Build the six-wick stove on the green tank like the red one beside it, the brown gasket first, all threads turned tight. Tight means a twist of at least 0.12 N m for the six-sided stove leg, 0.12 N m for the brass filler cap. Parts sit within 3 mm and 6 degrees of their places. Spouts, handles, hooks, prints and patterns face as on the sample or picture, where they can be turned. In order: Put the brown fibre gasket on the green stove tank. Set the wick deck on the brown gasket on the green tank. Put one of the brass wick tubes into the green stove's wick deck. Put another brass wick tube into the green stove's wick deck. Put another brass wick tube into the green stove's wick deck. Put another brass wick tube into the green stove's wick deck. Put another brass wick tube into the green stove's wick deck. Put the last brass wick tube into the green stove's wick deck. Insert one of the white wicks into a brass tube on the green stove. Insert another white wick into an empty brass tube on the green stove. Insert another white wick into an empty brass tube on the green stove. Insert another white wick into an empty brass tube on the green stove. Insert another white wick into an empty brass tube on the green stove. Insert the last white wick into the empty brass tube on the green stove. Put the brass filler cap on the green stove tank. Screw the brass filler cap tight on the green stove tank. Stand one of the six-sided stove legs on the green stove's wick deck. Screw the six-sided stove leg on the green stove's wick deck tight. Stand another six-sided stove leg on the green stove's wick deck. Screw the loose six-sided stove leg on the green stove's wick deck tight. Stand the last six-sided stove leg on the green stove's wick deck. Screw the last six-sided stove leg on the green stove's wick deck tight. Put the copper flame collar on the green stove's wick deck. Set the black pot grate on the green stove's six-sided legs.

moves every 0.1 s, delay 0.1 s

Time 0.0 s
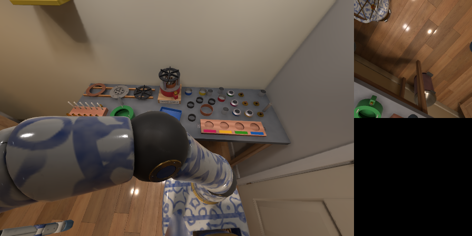C556 R416591233501600500400500495142t500418647i571541647m429541647e491544264

hold
R500500503
R500501508
R500501519
R500502530
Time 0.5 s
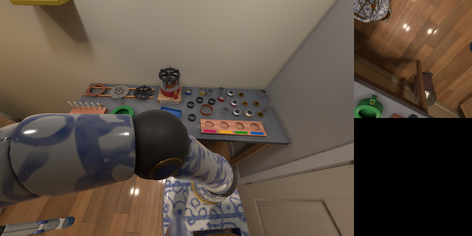C556 R416591236501600500400501495142t500418647i571541647m429541647e491543264

R500503543
R501504555
R503505564
R506505568
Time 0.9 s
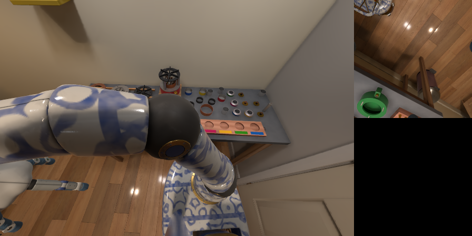C556 R417593256500600499400500495142t500418647i571541647m429541647e495542270

R510506568
R514507568
R518507567
R522507567
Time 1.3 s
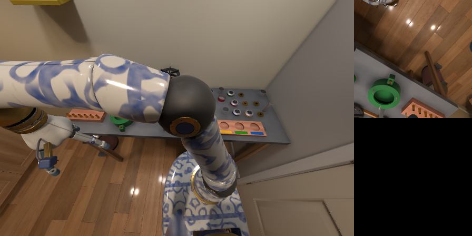C556 R421596285500600499400500494142t500418647i571541647m429541647e501540278

R526507564
R530507563
R534508560
R539508558
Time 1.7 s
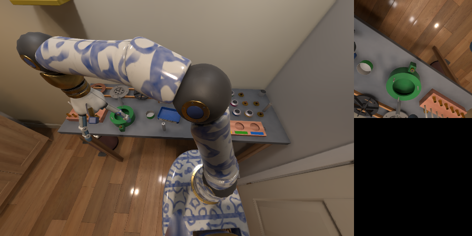C556 R432599312500600499400500494142t500418647i571541647m429541647e508538283

R543508555
R547509551
R550509547
R554508544
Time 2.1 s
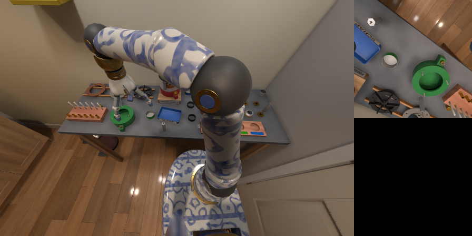C556 R451603334500600499400500494142t500418647i571541647m429541647e516537286

R557508540
R559508537
R561508533
R562509530501500499500
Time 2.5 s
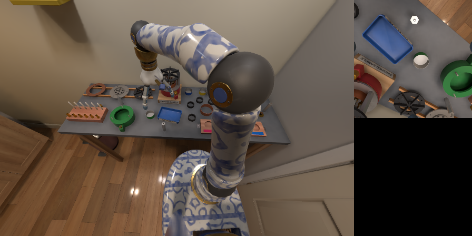C556 R475606351499600499400499494142t500418647i571541647m429541647e523536286

R562508526
R561507523
R554507519
R545505514
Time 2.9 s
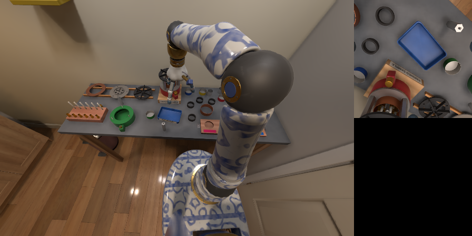C556 R501610362499600500400499494142t500418647i571541647m429541647e529535286

R532504508
R520502505
R510501503
hold
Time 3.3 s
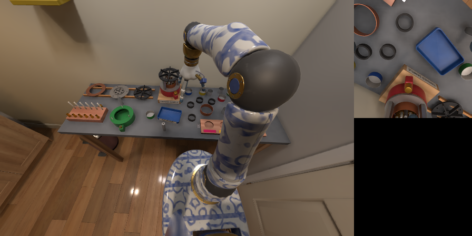C556 R513611366500600500400500494142t500418647i571541647m429541647e532535287

R501500500
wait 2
B500501500
B500504500
B501508500
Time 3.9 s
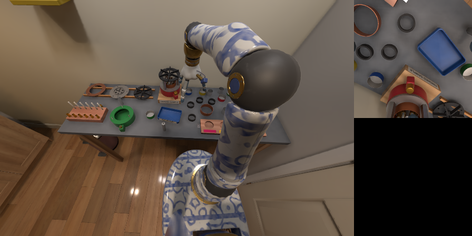C556 R514611366500600500400500495142t500418647i571541647m429541647e532535287

B502513500
B502517500
B502521500
B503526500
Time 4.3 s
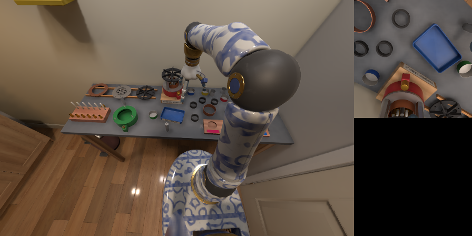C556 R514611366500600500400500495142t500418647i571541647m429541647e533535287

B504530500
B504533500
B504536500
B504540500
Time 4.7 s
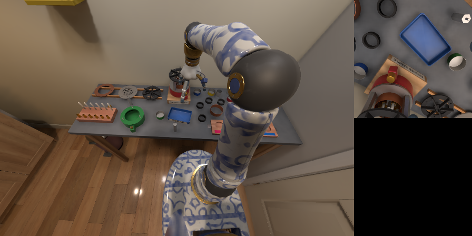C556 R514611366500600500400500495142t500418647i571541647m429541647e534535287

B505543500
B505546500
B506549501
B506552500
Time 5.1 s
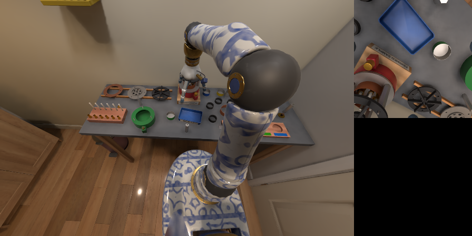C556 R514611366500600500400500495142t500418647i571541647m429541647e535535287

B506554500
B506555500
B506557501
B507559500
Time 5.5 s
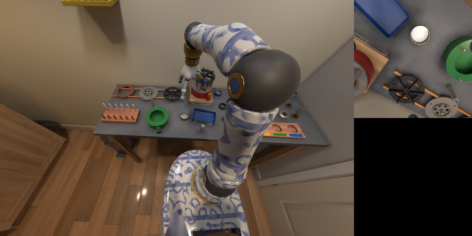C556 R514611366500600500400500495142t500418647i571541647m429541647e535535287

B507560500
B507561500
B507561500
B507562500
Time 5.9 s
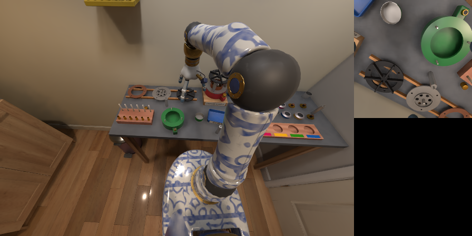C556 R514611366500600500400500495142t500418647i571541647m429541647e536535287

B507561500
B507561500
B507560500
B507560500
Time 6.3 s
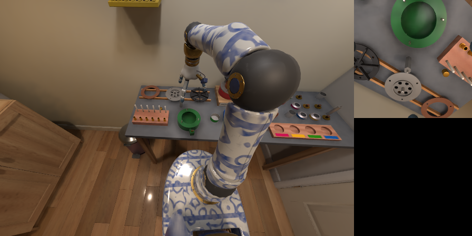C556 R514611366500600500400500495142t500418647i571541647m429541647e535535287

B507558501
B506556501
B506554500
B506552500
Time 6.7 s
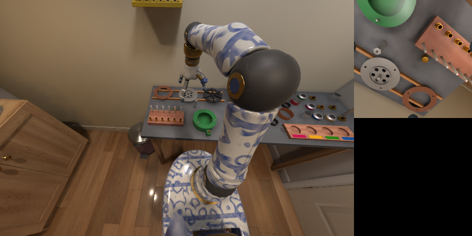C556 R514611366500600500400500495142t500418647i571541647m429541647e535535287

B506550500
B505548500
B505545500
B505541500
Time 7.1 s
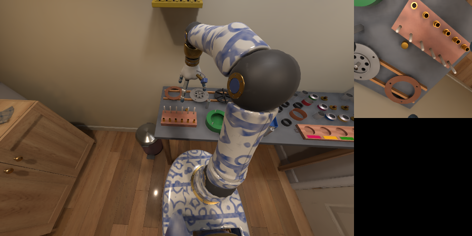C556 R514611366500600500400500495142t500418647i571541647m429541647e535535287

B505537500
B504534500
B503531500
B503527500
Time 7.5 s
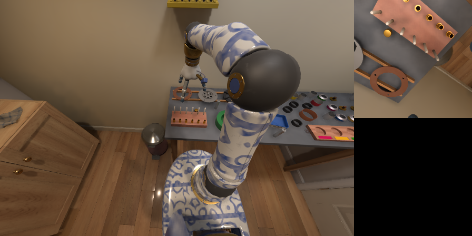C556 R514611366500600500400500495142t500418647i571541647m429541647e534535287

B503523500
B502519500
B501515500
B501510500
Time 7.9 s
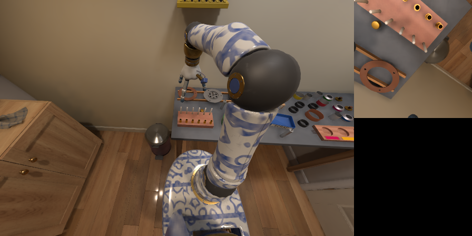C556 R514611366500600500400500495142t500418647i571541647m429541647e533535287

B501505500
hold
hold
hold
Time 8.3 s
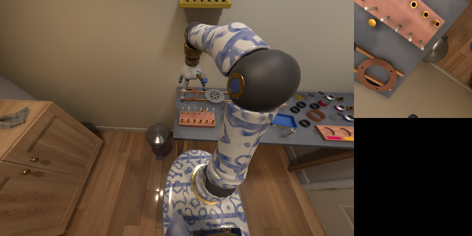C556 R514611366500600500400500495142t500418647i571541647m429541647e532535287

hold
R501504503
R503509507
R506517515500499500500
R509524522
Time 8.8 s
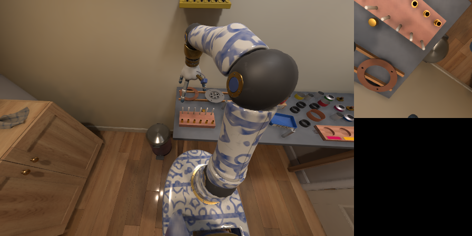C556 R514613367500600500400500495142t500418647i571541647m429541647e533536289

R512532531500498500500
R515537538
R517538544501498500500
R517535545501498500500
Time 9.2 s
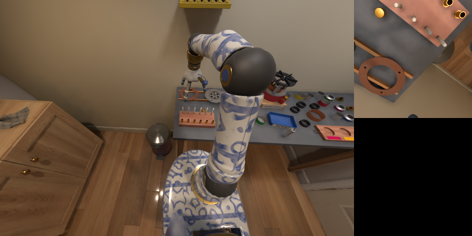C556 R519626379500600499400500492142t500418647i571541647m429541647e534542302

R515529540501498500500
R513522532
R509513522
R505507514
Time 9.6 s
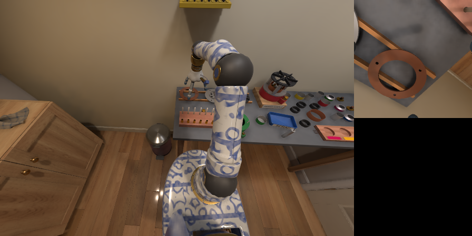C556 R526639395500600499401500490142t500418647i571541647m429541647e536553318

R502503507
R501501502
hold
hold
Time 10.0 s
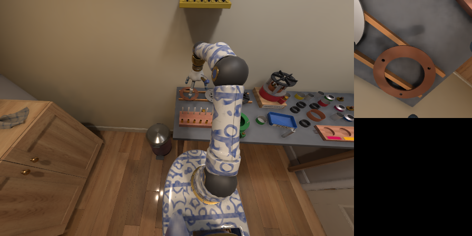C556 R527641399500600500401500490142t500418647i571541647m429541647e536556321

hold
Rt500495498i504503498m496503498
Rt500486492i513507493m487507493
Rt500478485i520512486m480512486
Rt500478483i521512484m479512484
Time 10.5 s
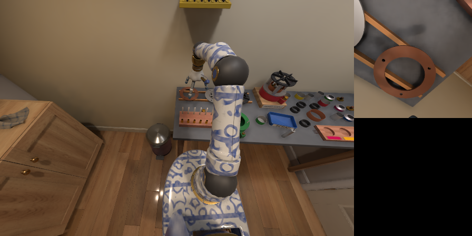C556 R527641399500600500401500490142t500413644i575543645m425543645e536556321

Rt500485487
hold
hold
hold
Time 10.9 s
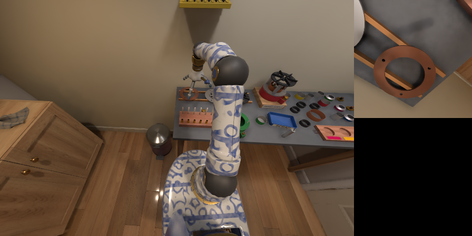C556 R527641399500600500401500490142t500392628i595555630m405555630e536556321

R499500502
R498502506t500503502i498498501m502498501
R496509512t500508507i492495505m508495505
R494517517500501500500t500512510i489494507m511494507
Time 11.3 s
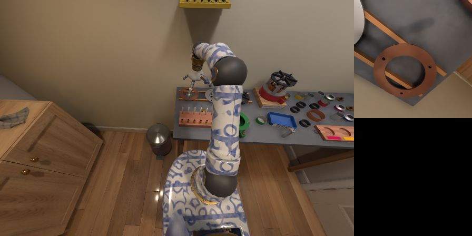C556 R526641401500600500401500490142t500392628i594554630m406554630e536557322

R492526523500502500500t500512510i489494508m511494508
R491532527501503500500t500512509i490494508m510494508
R492532525501503500500t500512508i489494508m511494508
R493528519t500503501i495497503m505497503
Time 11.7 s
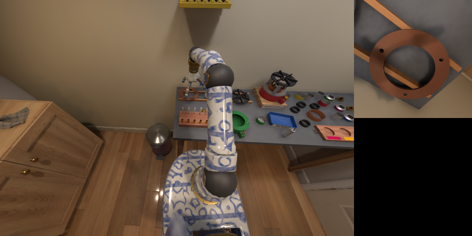C556 R523653411500600500400500493142t500407640i582547639m418547639e534568331

R496520512501501500500t500514505i480489508m520489508
R498512507t500501501i498499502m502499502
R499505503t500500501
Rt500497500i506503499m494503499
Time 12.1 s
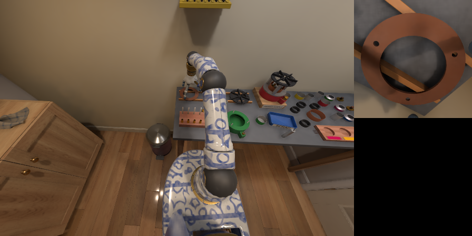C556 R521660415500600500400500494142t500416644i570541646m430541646e532577337

R500500500
hold
hold
R500502499
R501505499
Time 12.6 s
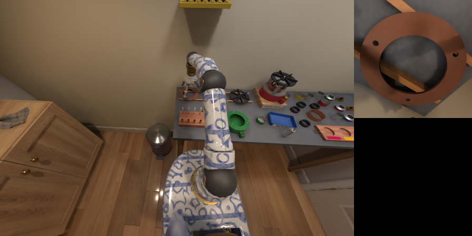C556 R521661416500600500400500494142t500414644i575543645m425543645e532577337

R501509499
R501512499
R500511500
R500507500
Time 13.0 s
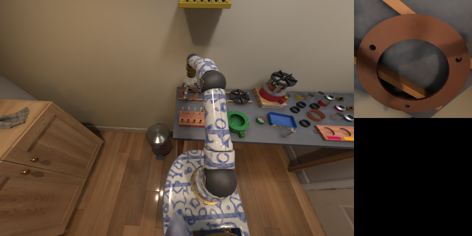C556 R522664415500600500400500494142t500414644i575543645m425543645e532578337

R500503500
hold
hold
Rt500511502i493496502m507496502
Rt500516502i488493502m512493502
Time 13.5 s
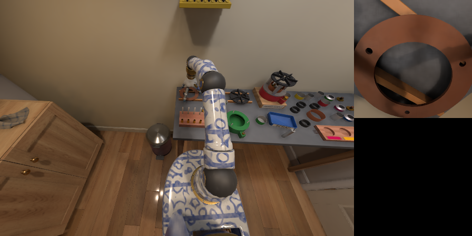C556 R522666415500600500400500494142t500414644i575543645m425543645e532579338

Rt500515502
Rt500505501i498499501m502499501
Rt500503503i492495504m508495504
Rt500507504i485491506m515491506
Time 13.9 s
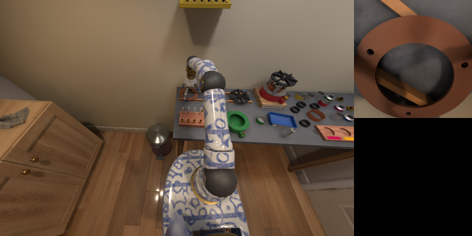C556 R522666415500600500400500494142t500423645i570541645m430541645e532579338

Rt500510504i481489506m519488506
Rt500512503i483490505m517490505
Ri483491505m517491505
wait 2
R500495500
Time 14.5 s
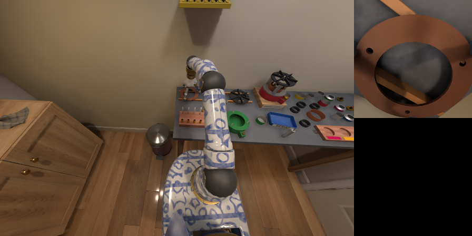C556 R522666415500600500400500494141t500422647i568539647m431539647e532579338

R500489500
R501479499
R503470497
R510462490500501500500
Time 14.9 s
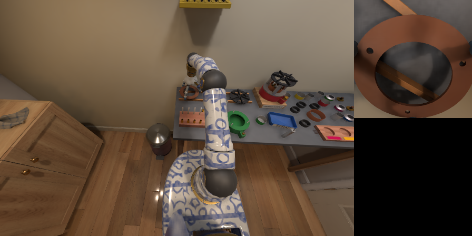C556 R522660415500600500400500494141t500422647i568539647m431539647e532577337

R517458484500502500500
R527463475499503500500
R534472468499504500500
R541483462499505500500
